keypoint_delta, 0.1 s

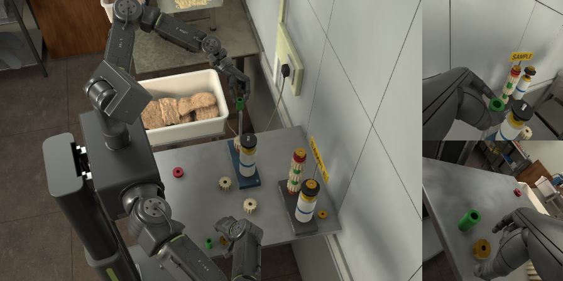R -17 1441 647, 0 100 0, -63 0 78, 40, tips 12 4 104, 12 75 106, 5 37 62, -8 34 56, -18 33 50. L 47 1174 1010, -2 59 -81, -100 0 2, 10, tips 13 -23 104, 13 -53 105, 6 -38 53, -9 -35 47, -18 -35 42. Base. Camera 1476, -3 81 59, 100 4 0

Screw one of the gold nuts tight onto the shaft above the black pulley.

R500508501495501505503501495t501507500i501494500m500500500r500500499l501500500 L500509501510499500490499500t501486496i502514495m500500500r500500500l500501501 B500500500
